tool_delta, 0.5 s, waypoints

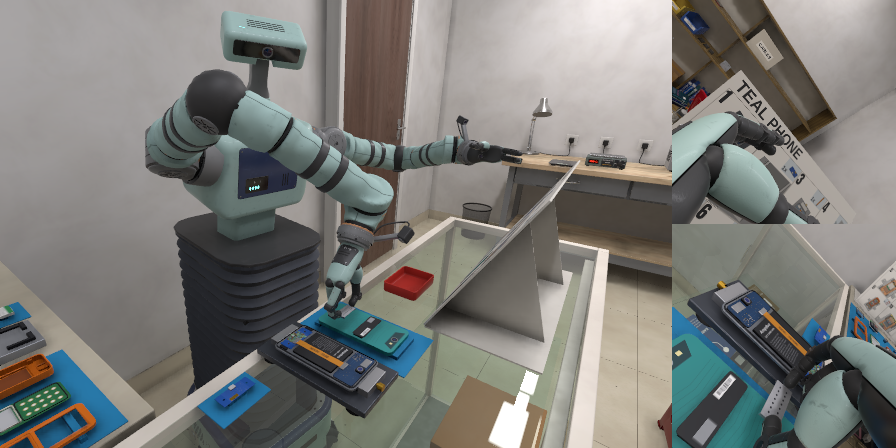R 22 351 528, 5 100 -4, -60 0 -80, 18, tips 13 18 91, 14 60 91, 5 37 53. L 362 116 827, -35 -17 -92, -91 -16 38, 81, tips 13 10 103, 18 -89 104, 3 -89 105. Base. Camera 393, 1 34 94, 100 -2 0

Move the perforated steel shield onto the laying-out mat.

R484481527500500500485t501504499i500496499m500500501 L500500500500500500500 B500500500
